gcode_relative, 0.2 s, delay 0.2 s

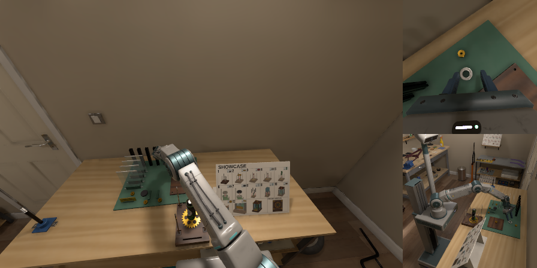R 736 283 74, 42 -26 -87, -52 -85 1, 50. Base. Camera 13 143 811, 83 -7 -55, -9 -100 0

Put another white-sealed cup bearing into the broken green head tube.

G91 G1 X0.5 Y0.1 Z-0.5
